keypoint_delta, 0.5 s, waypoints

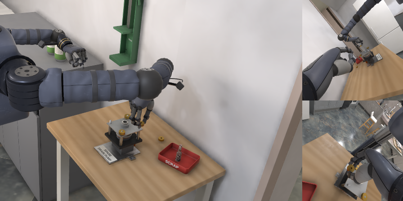R 58 778 1180, 0 100 -2, -69 -1 -72, 17, tips 15 31 124, 23 64 125, 5 62 125, -10 43 56, -22 41 51. L -231 757 1515, 43 77 -47, -52 64 57, 0, tips 32 -78 95, 29 -109 121, 6 -40 64, -10 -38 59, -22 -37 55. Camera 958, 6 50 86, 99 -12 0

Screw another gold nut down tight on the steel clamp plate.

R496526555485501491521500502t502519494i498489497m500490496r500500500l501498502 L500502500501498498501498498t500499499i500499501m500501500r500500500l500500500
